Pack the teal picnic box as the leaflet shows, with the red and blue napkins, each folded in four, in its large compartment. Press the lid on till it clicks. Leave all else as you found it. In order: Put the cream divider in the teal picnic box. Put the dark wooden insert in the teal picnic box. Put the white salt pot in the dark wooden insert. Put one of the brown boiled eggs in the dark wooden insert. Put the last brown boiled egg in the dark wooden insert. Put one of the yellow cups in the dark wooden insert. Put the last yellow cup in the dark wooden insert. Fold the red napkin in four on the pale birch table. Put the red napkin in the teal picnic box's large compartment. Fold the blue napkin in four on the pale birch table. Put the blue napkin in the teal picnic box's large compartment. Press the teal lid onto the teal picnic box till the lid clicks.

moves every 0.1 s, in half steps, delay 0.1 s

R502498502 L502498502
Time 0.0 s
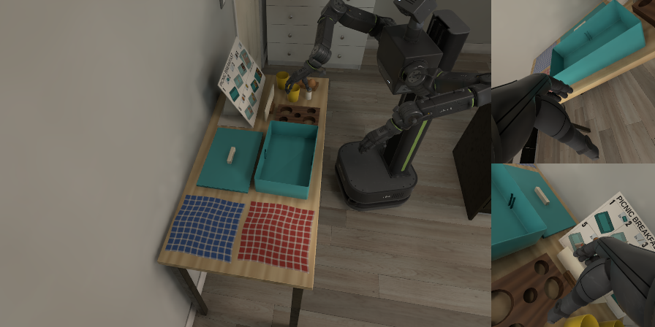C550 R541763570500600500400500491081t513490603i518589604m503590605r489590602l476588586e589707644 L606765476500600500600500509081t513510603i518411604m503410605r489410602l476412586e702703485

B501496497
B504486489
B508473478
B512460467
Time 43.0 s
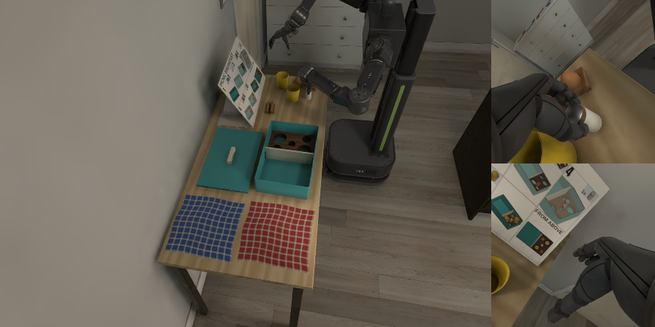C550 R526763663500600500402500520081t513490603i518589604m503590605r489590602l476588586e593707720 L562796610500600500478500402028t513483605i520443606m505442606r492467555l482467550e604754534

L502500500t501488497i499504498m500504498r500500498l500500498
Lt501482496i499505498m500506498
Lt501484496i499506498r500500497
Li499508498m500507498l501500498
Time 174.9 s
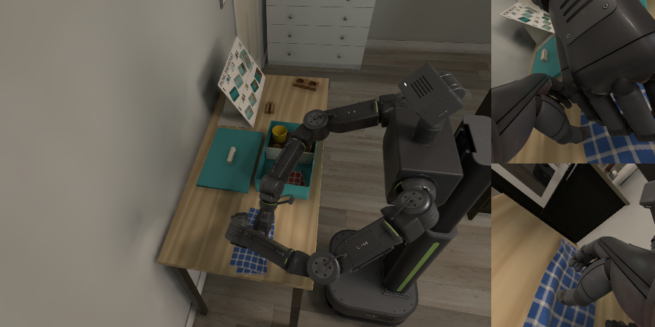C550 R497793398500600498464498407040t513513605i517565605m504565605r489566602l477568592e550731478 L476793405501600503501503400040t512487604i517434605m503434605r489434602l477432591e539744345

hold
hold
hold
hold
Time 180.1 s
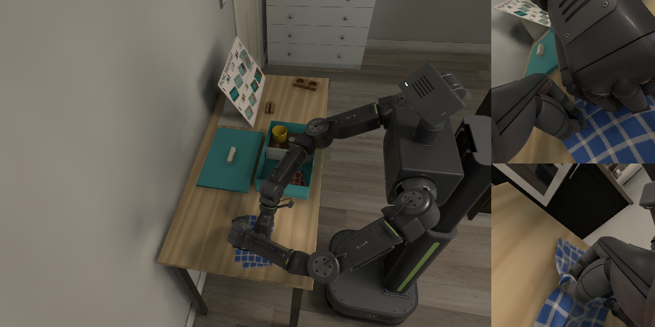C550 R497800399499600498465498406000t512525604i515539604m505537605r489538602l477540592e552740476 L476800405500600502503502400000t514476604i515463603m503464604r489461602l476460592e539747347

hold
hold
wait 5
R504472502 L504474502
R504444502 L504446502
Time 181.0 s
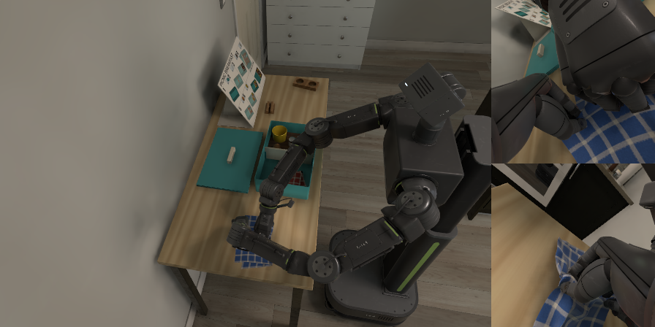C550 R497799398499600498465498406000t512525604i515539604m505537605r489538602l477540592e552740476 L476799405500600502503502400000t514476604i515463603m503464604r489461602l476460592e539747347

R506408500502500500500e485444517 L504408502498500500500e489458484
R510382502 L508382504
R519370515 L517368515496500500500e485436481
R531372535502498498500 L531372533e485434483
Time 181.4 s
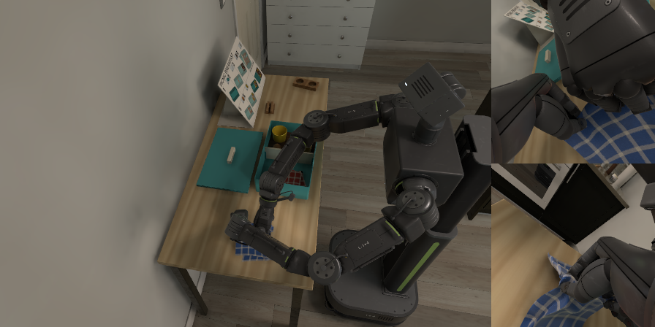C550 R497785399499600499465498406000t512525604i515539604m505537605r489538602l477540592e550733479 L476785405500600501503501400000t514476604i515463603m503464604r489461602l476460592e538742344

R551400566 L550400562498498500500
R568432594502496498500 L567432592498496498500
R580464615e533474635 L580462611
R585480623500496498500e545486636 L585478623500496498500
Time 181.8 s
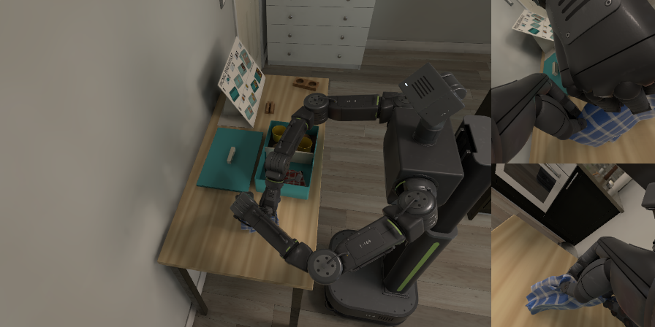C550 R505770409499600500466499406000t512525604i515539604m505537605r489538602l477540592e550723492 L483770415499600500504500400000t514476604i515463603m503464604r489461602l476460592e536734341

R587490627500496498500e555488632 L587490625
R583496625502496498500 L583494625502496500500
R575504625 L577502623
R567514624504496496500 L567510624504498500500
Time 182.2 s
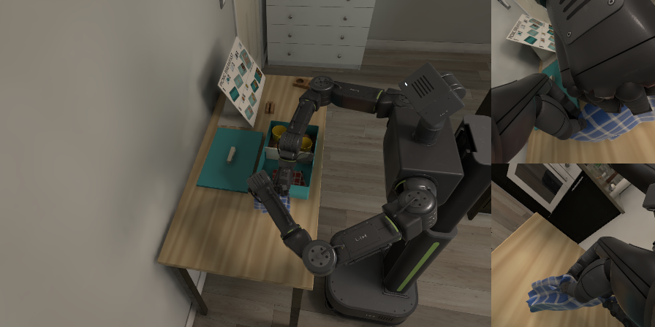C550 R517768429499600500468499405000t512525604i515539604m505537605r489538602l477540592e558720514 L496768435500600500506500400000t514476604i515463603m503464604r489461602l476460592e534734347

R555524622504498496500 L555522620506500500500e485514579
R544532616506498496500 L544530616508500500500
R536540611508500496500i502492497 L536538609508500502500
R532550601508500496500 L532548601508500502500
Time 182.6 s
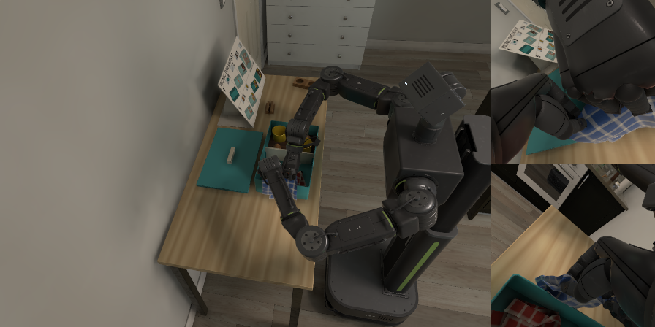C550 R526771448500600502469502405000t512525604i515539604m505537605r489538602l477540592e570722530 L504772454500600502507502400000t514476604i515463603m503464604r489461602l476460592e531736359

R525558589510500496500 L525558587508500502500
R523566577510500496500t501514496i498491496e543514530 L521566573508500502500
R518570563510500496500 L518570561510500502500
R516574553510500496500 L516574551510500502500
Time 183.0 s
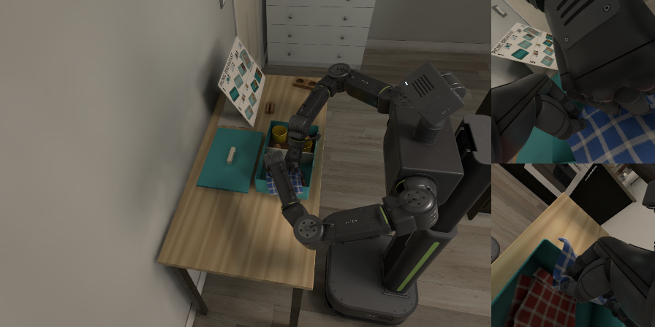C550 R529781463502600506469507405000t513525604i517539604m505537605r489538602l477540592e580725538 L508781468500600506507506400000t514476604i515463603m503464604r489461602l476460592e531741371

R516572547510500498500 L516572547510498502500
R514568548510500498500 L514568546510498502500
R516562549510500498500 L516562547508500502500
R516554549510500498500 L516554547508500502500
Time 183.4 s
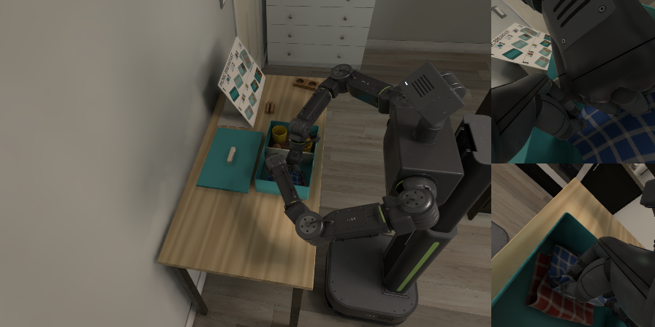C550 R532792471504599511469512406000t512525604i516539604m505537605r489538602l477540592e584728541 L510792477500599511507511401000t514476604i515463604m503464604r489461602l476460592e534748378

R514546548508500498500 L514546546508500502500
R514538542508500498500 L513538540
R509524528t501510498i501497499m499502500r500505500l499505501 L509524530506500502500t500490498i502502499m500497500r500495501l499495501
R507510516t501501500i502510502m499513502r500511501l498513501 L507512518t499498500i502490502m500486502r499487501l498486501
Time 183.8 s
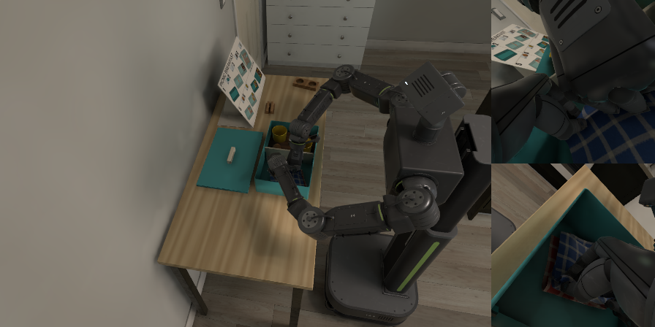C550 R534800479505599515470516406000t512525604i516539604m505538605r489538602l477540592e588730542 L512800485499599514507515401000t514476604i515463604m503464604r489461602l476460592e538753385

R504502508t500496501i501514501m499517502r500517500l499520501 L504500510t499503501i501482503m499478503r499481501l500483500
R504496506t500493501i501517501m500513500r500515500l501513499 L504496506t499505501i501480502m500484501r500488500
R504496506i500514500m500510499 L504494504i501485500m501491499r501492499
R502494506i500508499r501505500l501503499 L504494504i501493499l501495500
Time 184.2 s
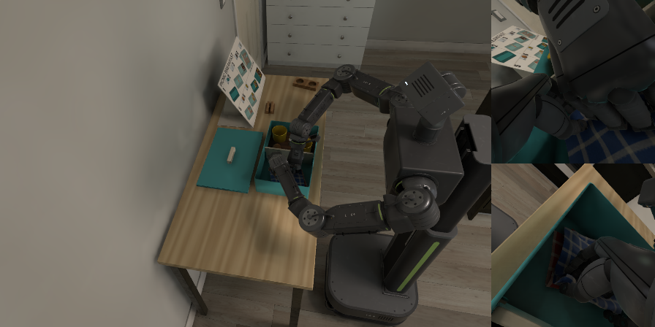C550 R534801481505599516470517406019t512522605i518554606m504554606r489555603l476558592e589730543 L513801487499599516507516402021t513478605i517446606m503444606r489444603l476444592e539754387

R502494504t500499500i500502499 L502494504l501497500
R502490504 L502492504m500499500
R502474500498500500500 L502474500498500500500
R502454496496500502500 L502452496494500500500e484470499
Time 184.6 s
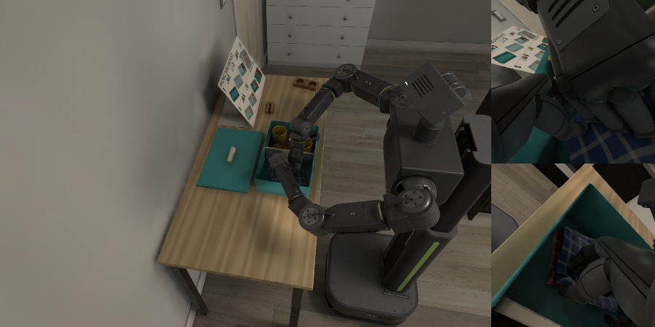C550 R534800482505599516470517406025t512520605i518558605m504558605r490559603l476560592e590730543 L513800488499599516507516401025t513480605i518442606m504442605r489442602l477440592e539753388

R500424492492500502500 L502422492492500500500e474452497
R502402494488502504500 L499400484490498498500
R507394518486508505500e543462524 L495392464488492498500
R512400546484516505500e563460530 L490400438484484499500
